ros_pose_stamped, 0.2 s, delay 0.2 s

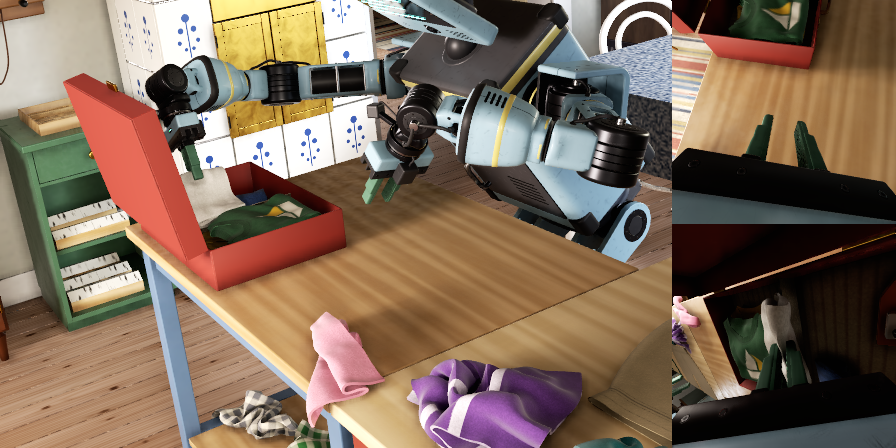R 673 -257 144, 4 52 -85, 3 -85 -52, 8. L 509 207 177, 14 -57 -81, -98 1 -17, 30. Base. Camera 1332 1605 791, -43 -82 -38, -86 50 -11
right_pose: {position: {x: 0.6731, y: -0.2569, z: 0.1441}, orientation: {x: -0.962, y: -0.010, z: -0.025, w: 0.272}}
right_gripper: {position: 0.0082}
left_pose: {position: {x: 0.5086, y: 0.2065, z: 0.1767}, orientation: {x: 0.652, y: -0.693, z: 0.267, w: 0.152}}
left_gripper: {position: 0.0296}
base: {forward: 0.0000, left: 0.0000, turn_left: 0.000}

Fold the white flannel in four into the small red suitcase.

right_pose: {position: {x: 0.6734, y: -0.2893, z: 0.1237}, orientation: {x: -0.958, y: -0.009, z: -0.025, w: 0.285}}
right_gripper: {position: 0.0042}
left_pose: {position: {x: 0.5087, y: 0.2064, z: 0.1767}, orientation: {x: 0.652, y: -0.693, z: 0.267, w: 0.151}}
base: {forward: 0.0000, left: 0.0001, turn_left: 0.000}
